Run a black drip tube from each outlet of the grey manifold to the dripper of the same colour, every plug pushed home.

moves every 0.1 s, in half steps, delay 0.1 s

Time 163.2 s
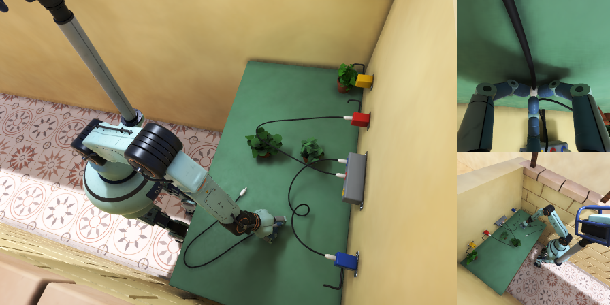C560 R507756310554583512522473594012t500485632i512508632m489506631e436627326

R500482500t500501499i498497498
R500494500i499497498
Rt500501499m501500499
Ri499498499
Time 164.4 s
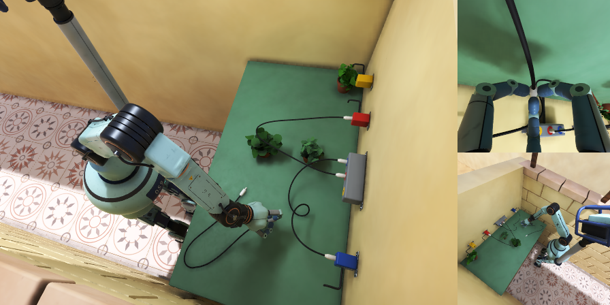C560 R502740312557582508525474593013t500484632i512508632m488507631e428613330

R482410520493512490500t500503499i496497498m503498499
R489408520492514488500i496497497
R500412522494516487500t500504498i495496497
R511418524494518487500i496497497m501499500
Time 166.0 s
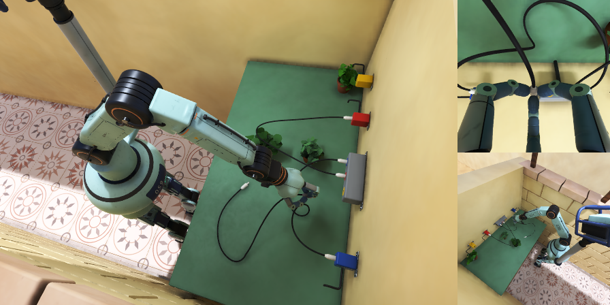C560 R536720323560579486560467572011t500485632i512508633m490505630e435615347

R532540497502502499500m501499500
R520530498
R512516499500500500500i496495496m499500500
Rt500503498i497496497m498501501
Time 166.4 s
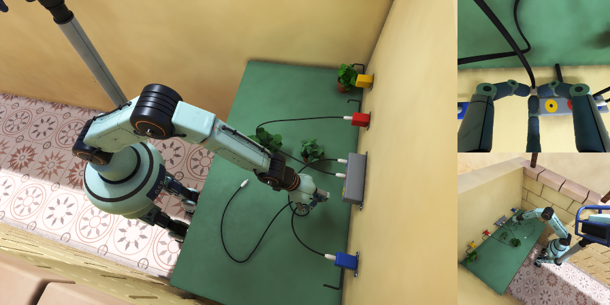C560 R542728322560579487561466571011t500485632i512508633m491505630e439621346

hold
hold
hold
hold
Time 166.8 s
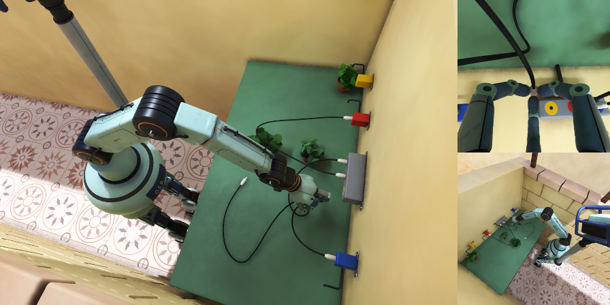C560 R542728322560579487561466571012t500485632i512508633m489506631e440621346

hold
hold
hold
hold
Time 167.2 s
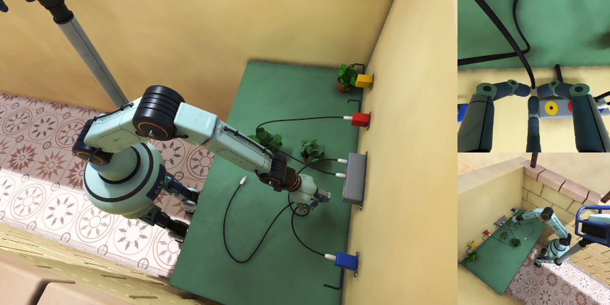C560 R542728322560579487561466571012t500485632i512508632m489506631e440621346

hold
R510494510501500497500
R521488520501498494500t500504497i495495496m503498498
R530484526502498492500t500505497i495494496
R533484526500500490500m504498498
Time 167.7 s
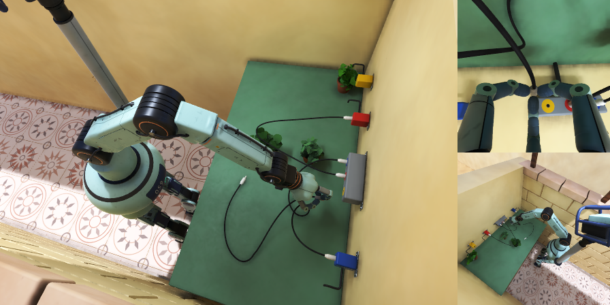C560 R544727325561578487560464572012t500485632i512508632m489506631e440622347

R535486522502502489500i494494495m502499499
R531488517503502491500
R527492508502502492500
R520496501m500500501
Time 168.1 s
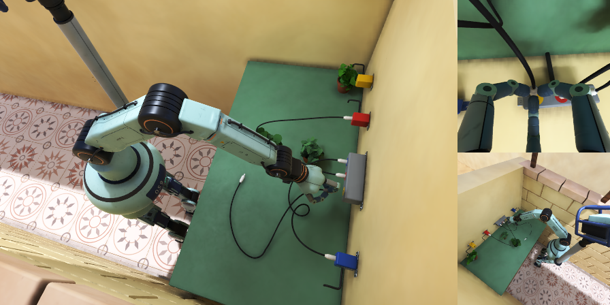C560 R552724329567573488558459571010t500485632i512508633m491505629e442623349

R516498499
R513500498
R511500498
R508500497
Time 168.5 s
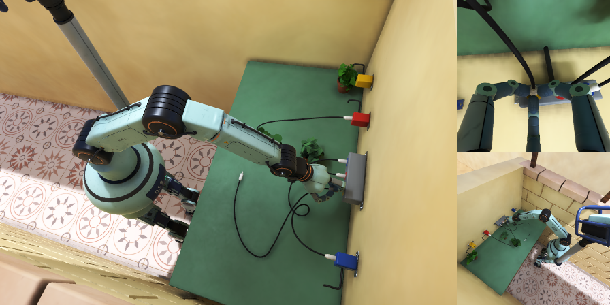C560 R556723329568572488557458570010t500485632i512508633m491505630e444626349

R508498497
R506500498
R505502497t500506496i493493494m501499500
R505502497t500507495i492492493m502499499
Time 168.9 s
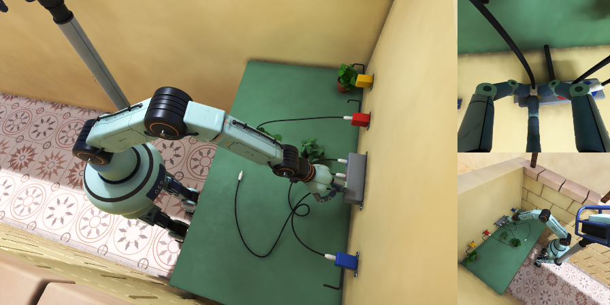C560 R557723329568572488557458570010t500485632i512507633m491505630e444627349

R505500497i491492492m503498499
R506498498
Rm502499500
R506498501m501499500
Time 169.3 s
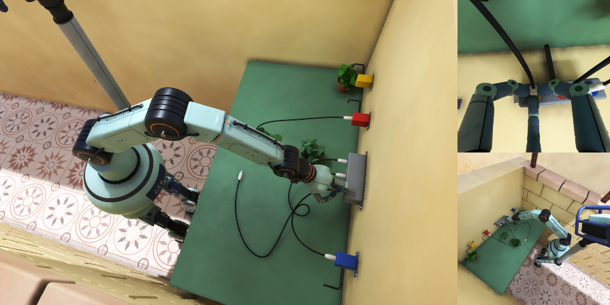C560 R557723328568572488557458570010t500485632i513506632m492504629e444627349

R506498501
R507496500
hold
R505498497
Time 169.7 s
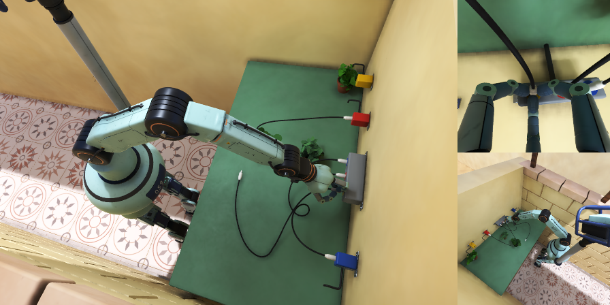C560 R558723329568572488557458570010t500485632i512507632m492504629e444627349

R504500495
R504500495m500500501
R505502497
R504502499
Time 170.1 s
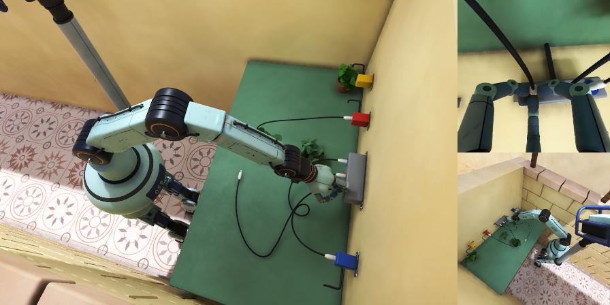C560 R558723328568572488557458570010t500485632i513506632m492504629e444627349

hold
hold
R504500499
hold
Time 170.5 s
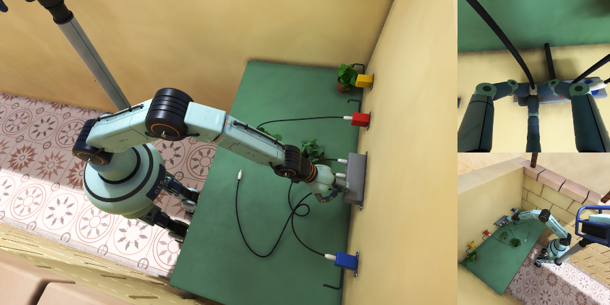C560 R558723328568572488557458570010t500485632i513506632m492504629e444627349

hold
hold
Rt500504497i495496496
Rt500500501i499500500m501500500
Rt500498500i502501500m498501500
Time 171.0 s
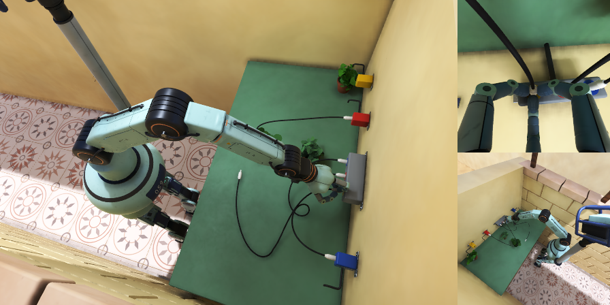C560 R558723328568572488557458570010t500484632i513506632m492504629e444627349

Rt500496500i504502500m496502500
R500502500t500490500i510506500m489507501
Rt500487500i512507500m483510503
Rt500491500i508506500m482511504
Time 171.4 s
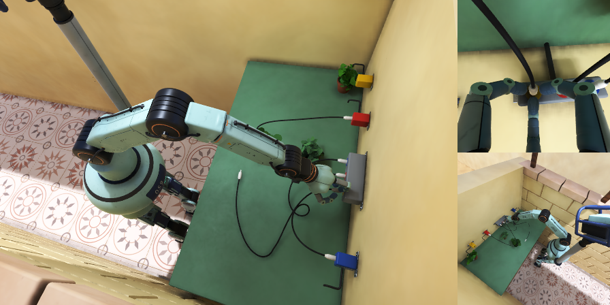C560 R558723328568572488557458570024t500477633i519510632m487507629e444628349

Rt500497500i504503500m483510504
R500502500m485509504
R497498502m486509505
R491498504m487508506
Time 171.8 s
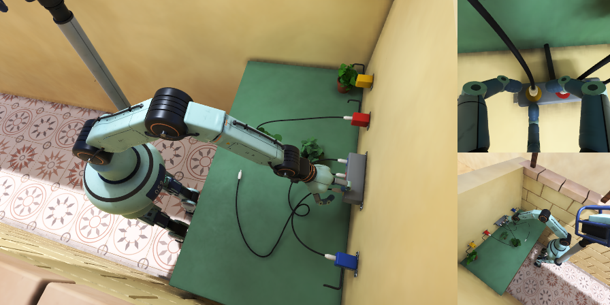C560 R557722329569572488557458570045t500471633i525514633m471517631e444627349

R482508505m497502503
R480506506m506496500
R483504504m509494498
R489506502500500500500m509494498
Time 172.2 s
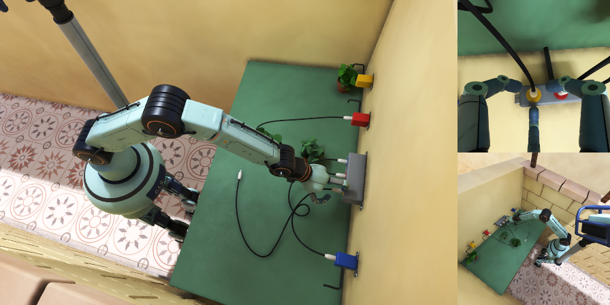C560 R554724330568572488557458570045t500472633i525514633m471517634e443624349

Rm505497499
Rm502499500
hold
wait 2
R503502501498500487500t500505500i496498500m505498500
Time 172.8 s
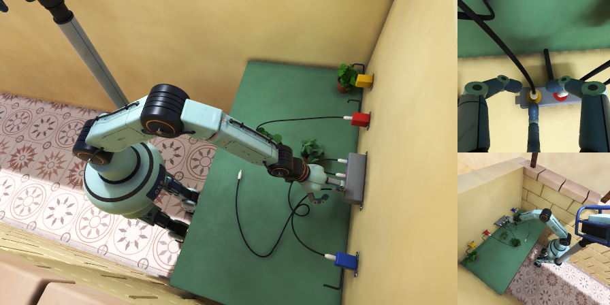C560 R553724330569572488557458570041t500471633i525514633m475514633e442624349

R503502501496498473500
R503504501496500469500t500504500i496498500m505497500
R503502501493500468500t500503500i496497500m505497500
R503502501490502468500i496497500m504497500
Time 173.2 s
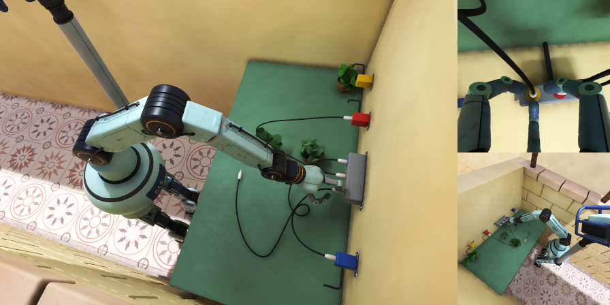C560 R554724330579561487550451572032t500476633i521513633m480512633e443625349

R503502501488504469500t500503500i496497500m505497500
R501504502485504471500t500503500i496498500m505497500
R501504502485506474500t500504500i496498500m505497500
R503502501483508473500t500504500i496498500m505497500
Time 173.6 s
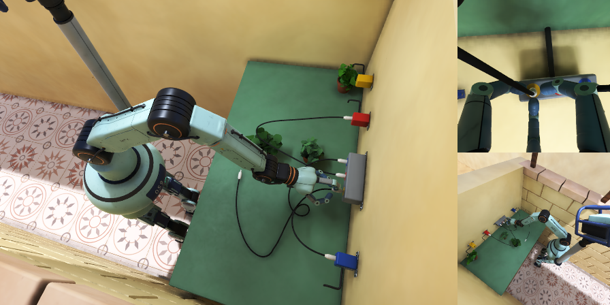C560 R555724329590538480539448576021t500480633i516509633m486508633e446631351

R503502501483508475500t500504500i496498500m505497500
R502502499490504485500t500504500i496498500m501500500
Rt500505500i496497500m500500499
Rt500505500i496497500
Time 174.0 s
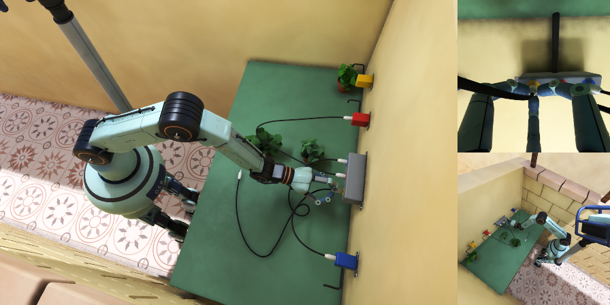C560 R555723329593523473535450579012t500484633i512507633m489506634e449635352

Rt500505500i495497500
R501500502500502500500t500503497i495497496m506496496
R503498501502504506500t500509492i488493488m514492489
R503496501504504512500t500513489i483490483m519489484
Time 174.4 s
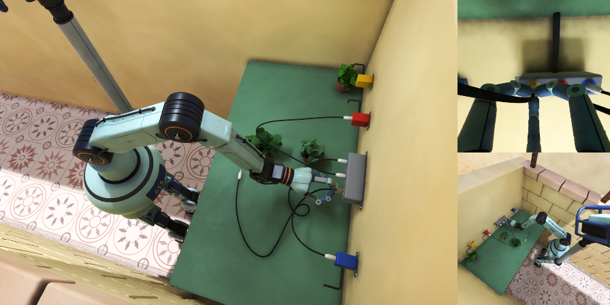C560 R555724329593523472536450579008t500488633i509506634m488507633e449635352

R506496501i482490483
R509498499t500514489i481490482m520489483
R513500498t500515488i480489481m521488482
R515500497t500517486i478488478m522487480
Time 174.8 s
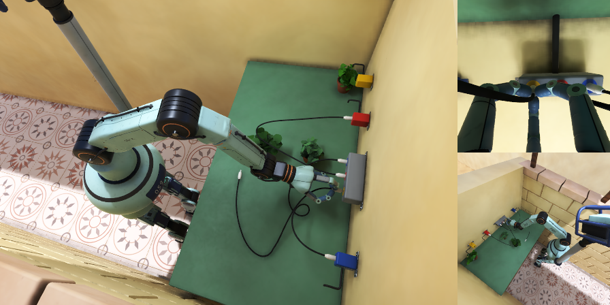C560 R555723329591528471540450577008t500487633i510505633m489506632e448633353

R515502494t500517487
R515502494i478489478
R515502494m522488481
R516500491
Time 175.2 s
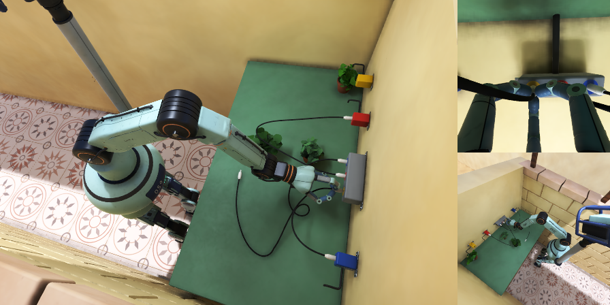C560 R556723329591529471540450577008t500487632i510505633m489506631e448634353

R515500494
R512498496
R515500497
hold
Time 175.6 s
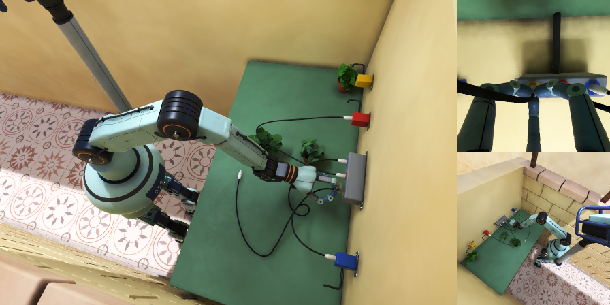C560 R557723329591529471540450577008t500488632i510505633m489506631e449634353

R515502497
R514504495i477489478m521488483
R508502497i478488479m522487481
R502502499
R500502500
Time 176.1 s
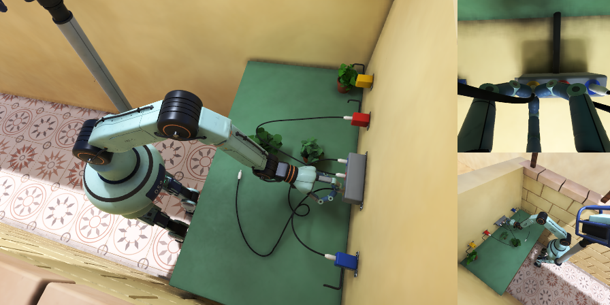C560 R557723329591528471540450577008t500487633i510505633m489506631e448634353

hold
hold
Rt500509493i488493490m512493491
R498502501501500502500t500500499i499500500m501500500
R492500503502500506500t500498500i502501500m498501500
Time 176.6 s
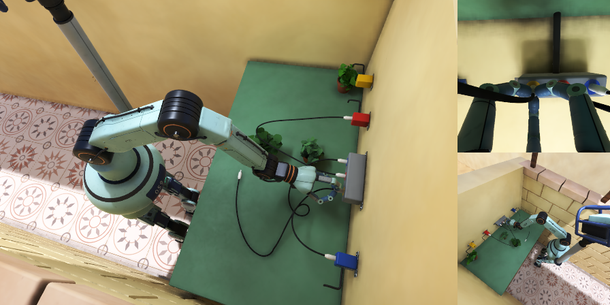C560 R557723329591528471540450577008t500487633i510505633m489506632e448634353

R486496505504498509500t500496500i504502500m496502500
R482490505509498516500t500489500i511506500m491505500
R482486503514496524500t500490500i510506500
R485482503517496527500i507505500
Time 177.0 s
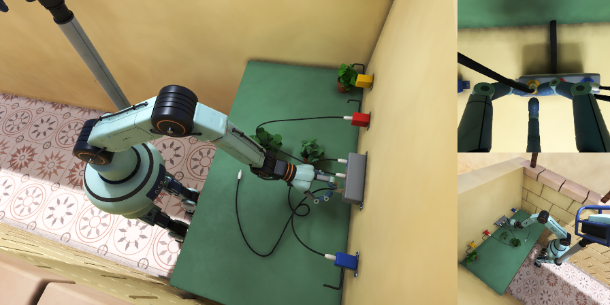C560 R553722330588541475544450575026t500478633i518509633m482510632e445627352

R489482502515496529500t500498500
R491478501515496529500m498501500
R491474501516496530500
R491470501514496531500
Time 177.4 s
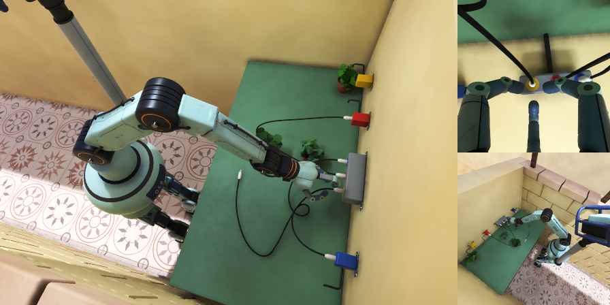C560 R551719331579558482551452571032t500476633i521512633m479512632e441621351

R492470503513496530500
R494466502511498526500
R493466500510498525500
R494466499506498520500
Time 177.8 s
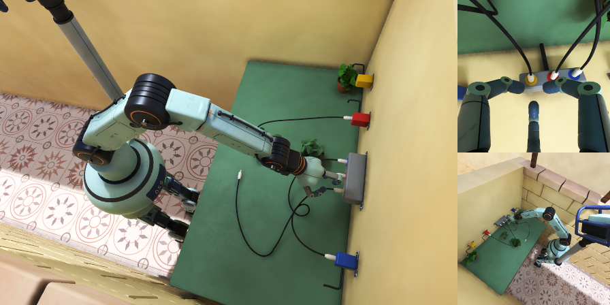C560 R549712331566575490559457568033t500476633i521512633m479512632e437616350

R496470501505500514500
R497482499
hold
hold
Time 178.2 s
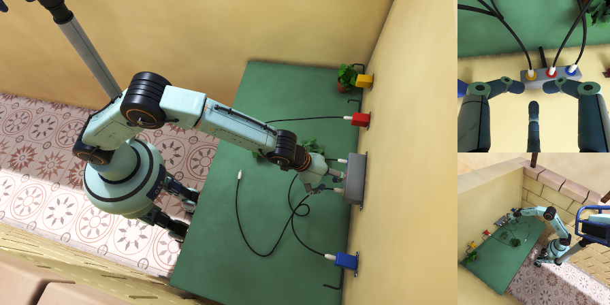C560 R548707331559580493562460567033t500476633i521512633m479512632e435614350

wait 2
B500501500
B500503500
R501500502 B500507500
B499510500
B499513500
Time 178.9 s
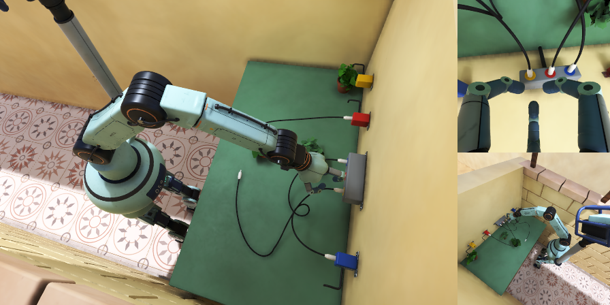C560 R549707333560580493562460567033t500476633i521512633m479512632e436614353

B499517500
B499520500
B499523500
B499526500
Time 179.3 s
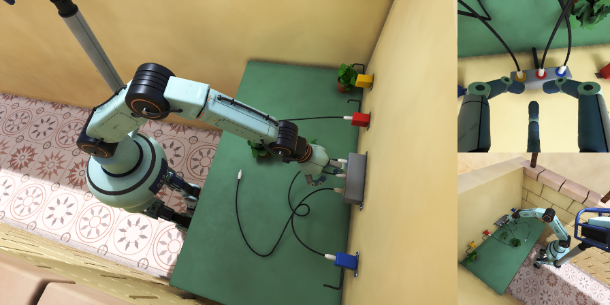C560 R550707339560580493562460567033t500476633i521512633m479512632e437614358

B499528500
B499530500
B498532500
B498534500
